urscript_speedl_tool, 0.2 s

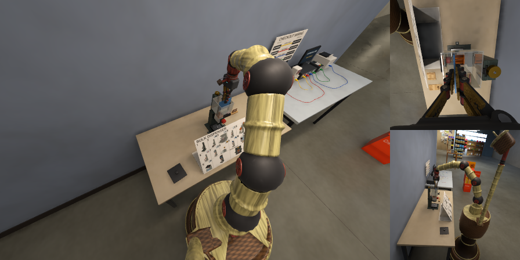R 210 614 684, -1 100 -1, -47 0 88, 3. Base. Camera 1722, 0 82 58, 100 0 0

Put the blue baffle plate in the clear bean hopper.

speedl(in_tool([-0.001, 0.003, 0.023, 0.00, 0.00, 0.00]), a=5)
rq_move(255)
set_base([0.000, 0.000, 0.00])
